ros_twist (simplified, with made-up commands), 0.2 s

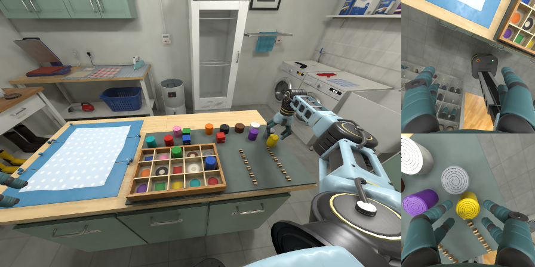R 438 -656 93, 0 0 -100, -77 -64 0, 52, tips 19 -34 131, 19 34 131, -19 34 131, -19 -34 131. L 383 285 339, 0 0 -100, 0 -100 0, 112, tips 19 66 131, 19 -66 131, -19 -66 131, -19 66 131. Base. Head -26 41. Camera 128 -39 581, 67 -33 -66, -45 -90 0

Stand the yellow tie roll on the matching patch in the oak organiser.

right_twist: {linear: {x: 0.006, y: 0.006, z: -0.001}, angular: {x: 0.00, y: 0.00, z: 0.00}}
right_gripper: {position: 0.053}
right_thumb: {thumb_x: 0.000, thumb_y: 0.000, thumb_z: 0.000}
right_index: {index_x: 0.000, index_y: 0.000, index_z: 0.000}
right_middle: {middle_x: 0.000, middle_y: 0.000, middle_z: 0.000}
right_ring: {ring_x: 0.000, ring_y: 0.000, ring_z: 0.000}
left_twist: {linear: {x: 0.000, y: 0.000, z: 0.000}, angular: {x: 0.00, y: 0.00, z: 0.00}}
left_gripper: {position: 0.112}
left_thumb: {thumb_x: 0.000, thumb_y: 0.000, thumb_z: 0.000}
left_index: {index_x: 0.000, index_y: 0.000, index_z: 0.000}
left_middle: {middle_x: 0.000, middle_y: 0.000, middle_z: 0.000}
left_ring: {ring_x: 0.000, ring_y: 0.000, ring_z: 0.000}
cmd_vel: {linear: {x: 0.000, y: 0.000}, angular: {z: 0.00}}
head: {pan: 0.00, tilt: 0.00}
